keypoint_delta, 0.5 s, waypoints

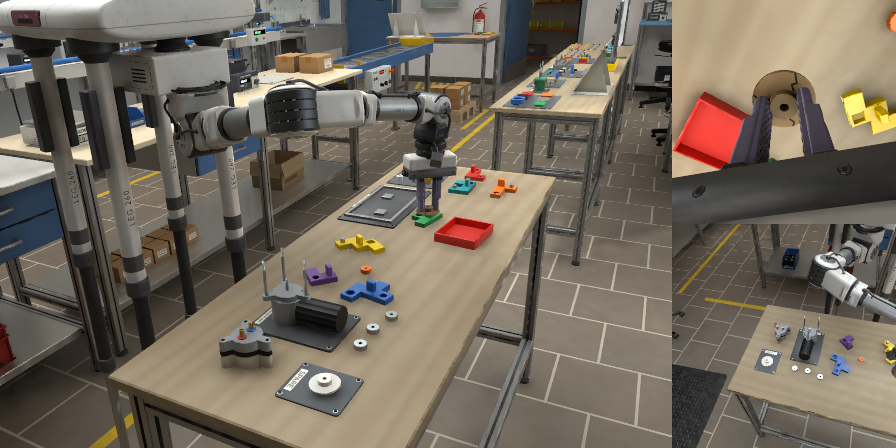R 195 483 1252, -1 100 -1, -97 -1 -23, 23. Base. Camera 628, -1 39 92, 100 4 0

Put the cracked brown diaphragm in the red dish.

R624542605495499498504499501 B500500500
